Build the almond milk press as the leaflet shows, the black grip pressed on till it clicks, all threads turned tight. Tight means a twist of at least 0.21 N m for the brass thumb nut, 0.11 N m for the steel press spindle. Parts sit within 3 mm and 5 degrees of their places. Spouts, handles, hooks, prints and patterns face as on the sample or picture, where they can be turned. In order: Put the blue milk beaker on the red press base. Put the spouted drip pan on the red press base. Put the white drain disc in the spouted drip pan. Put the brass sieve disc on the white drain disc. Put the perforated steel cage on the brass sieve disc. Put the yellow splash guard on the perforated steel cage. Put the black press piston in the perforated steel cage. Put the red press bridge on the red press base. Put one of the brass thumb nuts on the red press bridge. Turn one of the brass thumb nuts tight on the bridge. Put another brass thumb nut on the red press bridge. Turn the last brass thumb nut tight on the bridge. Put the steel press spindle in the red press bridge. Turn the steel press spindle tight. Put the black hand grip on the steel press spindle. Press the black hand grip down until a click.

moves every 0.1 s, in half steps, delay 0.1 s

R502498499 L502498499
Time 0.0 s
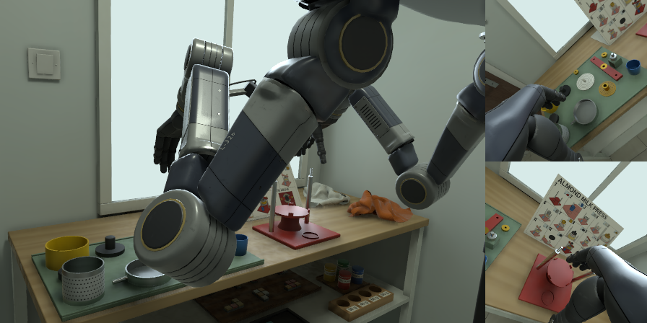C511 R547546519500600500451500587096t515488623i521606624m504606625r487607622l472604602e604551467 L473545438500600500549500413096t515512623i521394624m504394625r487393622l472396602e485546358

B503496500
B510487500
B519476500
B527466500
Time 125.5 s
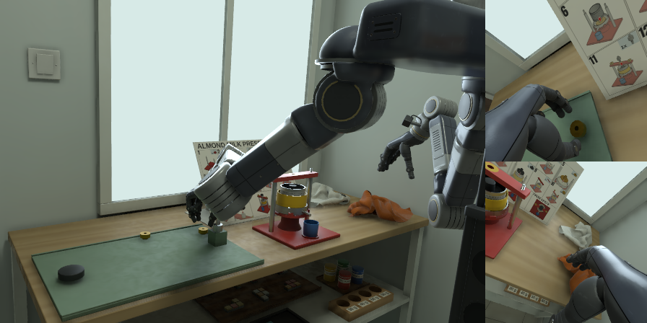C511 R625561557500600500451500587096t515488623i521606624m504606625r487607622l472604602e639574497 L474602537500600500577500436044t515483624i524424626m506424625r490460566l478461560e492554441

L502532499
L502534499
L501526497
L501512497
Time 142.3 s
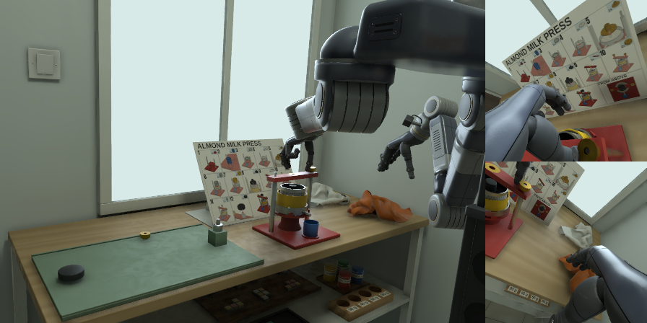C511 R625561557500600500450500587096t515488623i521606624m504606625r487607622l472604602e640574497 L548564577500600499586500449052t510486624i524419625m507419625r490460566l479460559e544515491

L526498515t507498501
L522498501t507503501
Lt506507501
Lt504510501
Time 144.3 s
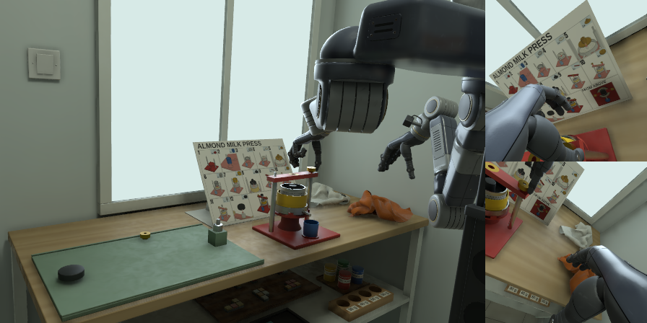C511 R625561557500600500451500587096t515488623i521606624m504606625r487607622l472604602e640574497 L557564581500600500578501438066t509500623i524419625m507419625r490460566l479460559e545517490

L491500469499506498500t505490501
L481500476499506498500t509487502
L475500483500506500500
L473498494500504500500t504494501
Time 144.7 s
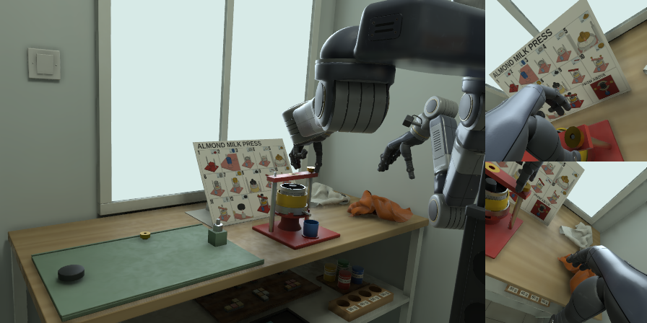C511 R625561557500600500450500587096t515488623i521606624m504606625r487607622l472604602e640574497 L556564576500600500576500435060t511493624i524419625m507419625r490460566l479460559e536521489

L475498509500504500500
L485498522500506500500t502494500
L490498526t503493500
L484498522502502499500t506491500
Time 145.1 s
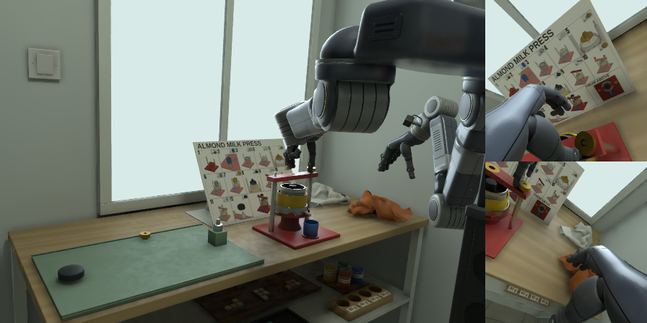C511 R625560557500600500450500587096t515488623i521606624m504606625r487607622l472604602e640574497 L550564578500600500573500431059t509493624i524419625m507419625r490460566l479460559e534520489

L479496511t509491500
L487498480t510493500
L504498450t502501500e450520485
L525498448t498503500
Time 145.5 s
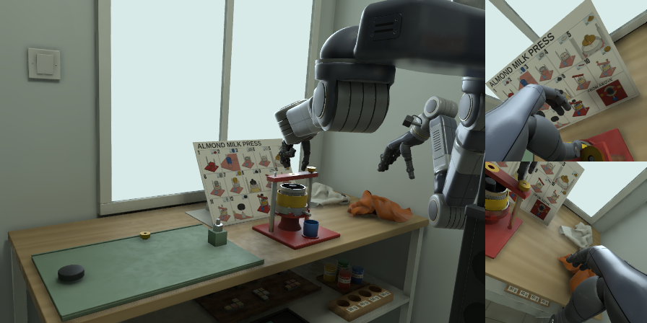C511 R625561558500600500450500587096t515488623i521606624m504606625r487607622l472604602e640574497 L548564577500600501572500431050t518484624i524419625m507419625r490460566l479460559e528522488

L545498463t497504500
L561500489
L560500507498498501500
L535498506500486500500
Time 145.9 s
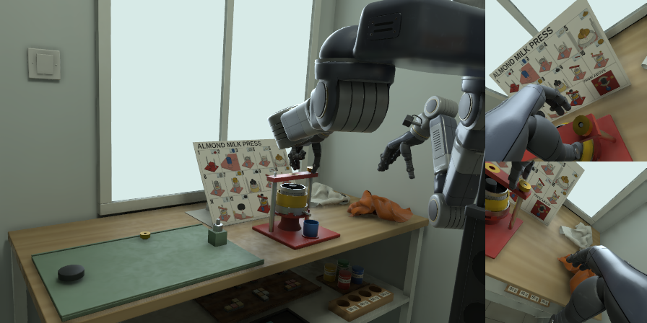C511 R625561557500600500450500587096t515488623i521606624m504606625r487607622l472604602e640574497 L558564572500600501572500431054t515487624i524419625m507419625r490460566l479460559e534522489

L509498500500476500500
L498498496500472500500
L498498495500474500500
L498496496502484499500
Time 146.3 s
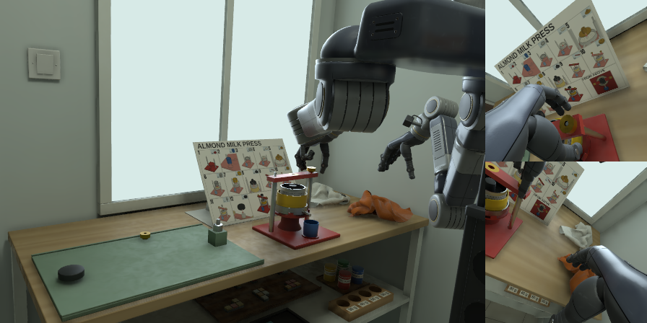C511 R625561557500600500450500587096t515488623i521606624m504606625r487607622l472604602e640574497 L561564573500600500583500445054t515488624i524419625m507419625r490460566l479460559e543519490

hold
L498500496
hold
hold
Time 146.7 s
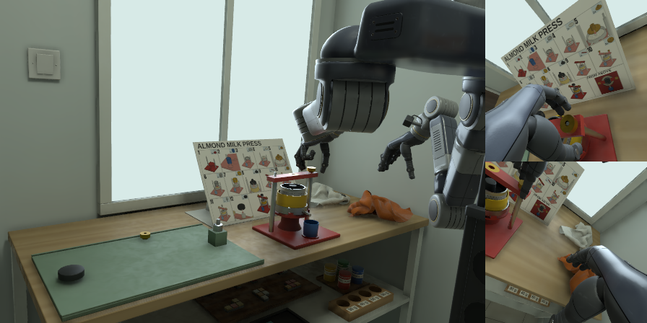C511 R625561557500600500450500587096t515488623i521606624m504606625r487607622l472604602e640574497 L561564573500600501586500449054t515488624i524419625m507419625r490460566l479460559e544519490

hold
L497498499
hold
L497496497
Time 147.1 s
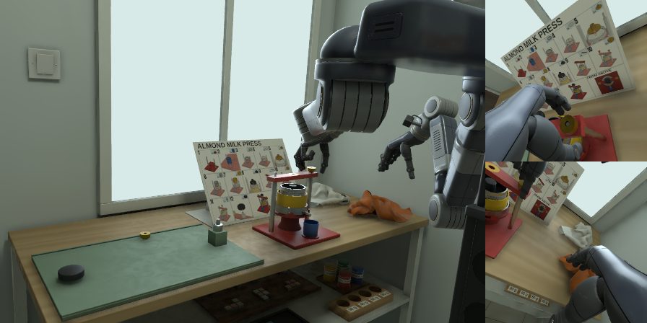C511 R625561557500600500450500587096t515488623i521606624m504606625r487607622l472604602e640574497 L561564573500600501586500449054t515488624i524419625m507419625r490460566l479460559e544519490

hold
L498498496
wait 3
Lt500494500i500505500m500505500
hold
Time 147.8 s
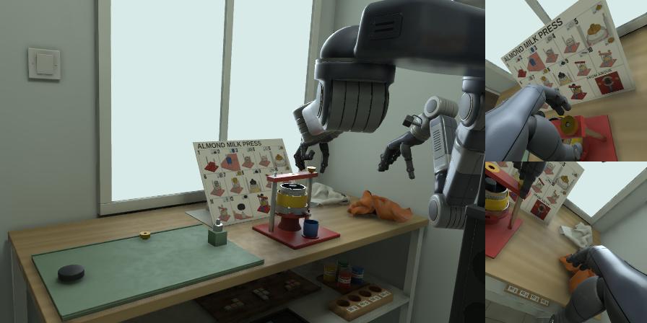C511 R625561557500600500450500587096t515488623i521606624m504606625r487607622l472604602e640574497 L560564573500600501586500449053t515487624i524419625m507419625r490460566l479460559e544519490

Li500505500m500505500
Lt500496500i500505500m500505500
Lt500497500i500505500m500505500
Lt500497500i500504500m500505500
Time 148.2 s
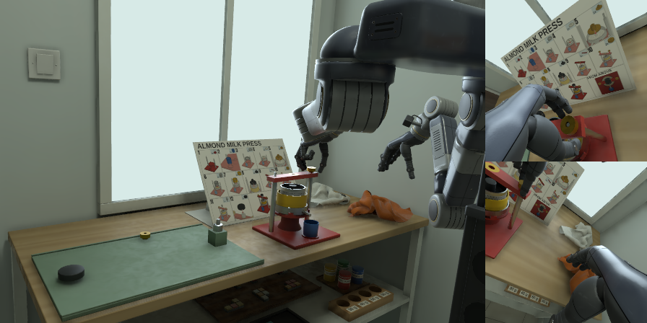C511 R625561557500600500450500587096t515488623i521606624m504606625r487607622l472604602e640574497 L560564573500600501586500449040t515481624i524426625m507426625r490460566l479460559e544519490

Lt500497500i500504500m500505500
Lt500496500i500504500m500505500
Li500504500m500505500
Lt500496500i500504500m500505500
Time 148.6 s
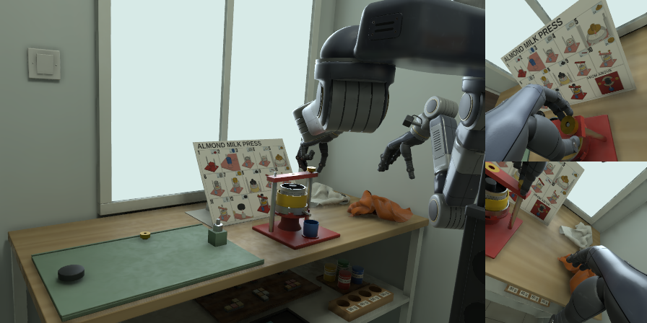C511 R625561557500600500450500587096t515488623i521606624m504606625r487607622l472604602e640574497 L560564573500600501586500449029t515477624i524432625m507433626r490460566l479460559e544519490

Lt500496500i500504500m499500500
Lt500496500i500504500m500499499
Lt499496500i500499500
Lt500495499i499503499m500504499
Lt501485495i498509497m499510497r500500498l500500498
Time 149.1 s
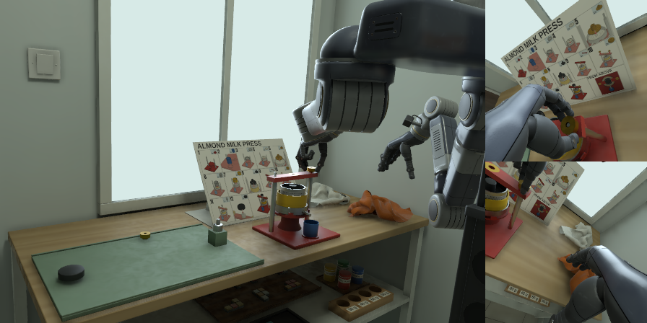C511 R625561557500600500450500587096t515488623i521606624m504606625r487607622l472604602e640574497 L560564573500600501586500449025t515473624i524433626m507433625r490460566l479460559e544519490

Lt502477492i498515496m499514495r500500497
L498498496500518500500t502482494i498512497m500511496r500500497l501500497
L500498496500550500500r500500497
L501498497500570500500m500509497r500500497l501499498e415526485
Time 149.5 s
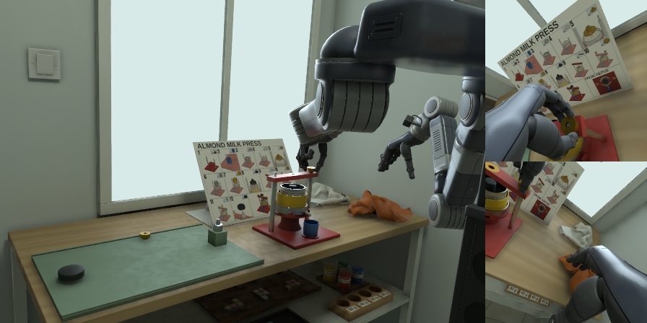C511 R625561557500600500450500587096t515488623i521606624m504606625r487607622l472604602e640574497 L560564573500600500576500435021t517471624i523434625m506436625r490460562l479460556e537522489

L501498497500578500500t500479493i499513496m500510496l500500498
L504498498499580498500t498476492i499515495m500510496r500500497l500500498
L505498498499580498500t496474490i499517494m500510496l500500498
L505498498501580497500r500499497l500499498e449516479
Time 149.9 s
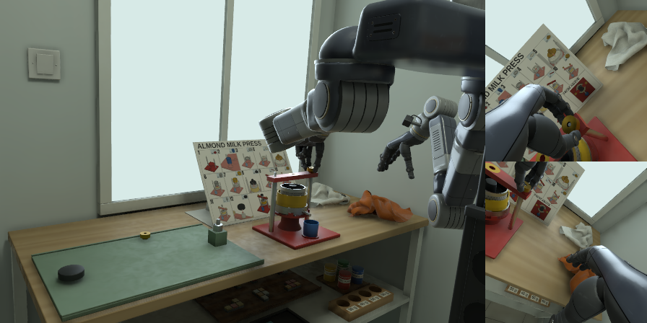C511 R624561557500600500450500587096t515488623i521606624m504606625r487607622l472604602e640574497 L559564573500600500527500404019t521471624i524434625m506439624r490460559l479460553e521527484

L507498497501580497500t494474490l500499498
L507498497502568499500
L509498496501550497500t491475490r500499499l500499499
L509498496499538498500
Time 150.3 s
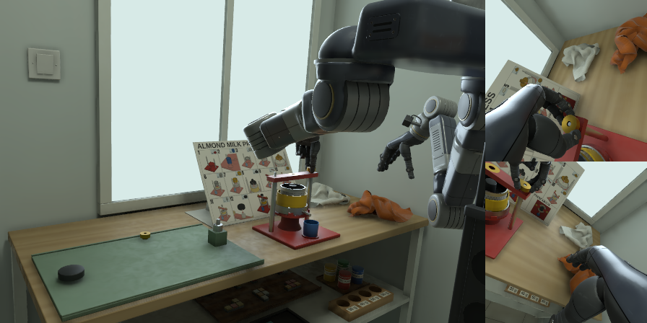C511 R624561557500600500450500587096t515488623i521606624m504606625r487607622l472604602e640574497 L559564573500600501482501402018t521470624i525434625m505439624r490459557l478459552e515529481

L509498496499534498500
L509496496499532498500t492475490r500499499
L509498496499532498500
L508498494500526500500
